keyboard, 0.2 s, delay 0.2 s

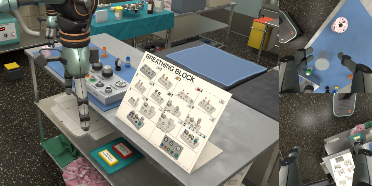R -116 372 565, 0 100 0, -34 0 94, 126, tips 0 -75 146, 12 74 147, -12 74 147. L -422 602 1516, 0 100 0, 21 0 98, 64, tips 0 41 145, 12 -40 146, -12 -40 147. Base. Camera 736, 3 51 86, 100 -6 0

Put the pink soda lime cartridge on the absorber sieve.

L> a23 f16 w21 q1
